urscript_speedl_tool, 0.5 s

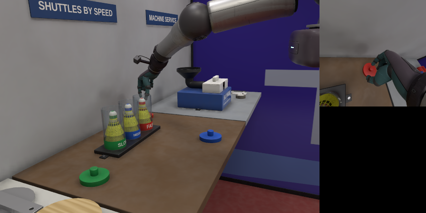R -86 251 1170, -13 99 -2, -50 -5 86, 22, tips 15 21 124, 15 73 125, 6 43 74, -10 40 66, -22 39 59. Base. Camera 1172, -1 25 97, 100 4 0

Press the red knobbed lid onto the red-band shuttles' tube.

speedl(in_tool([-0.053, 0.077, 0.084, 0.00, 0.27, 0.35]), a=5)
rq_move(196)
set_thumb([0.000, 0.000, 0.000])
set_index([0.000, 0.000, 0.000])
set_middle([0.000, 0.000, 0.000])
set_ring([0.000, 0.000, 0.000])
set_little([0.000, 0.000, 0.000])
set_base([0.000, 0.000, 0.000])
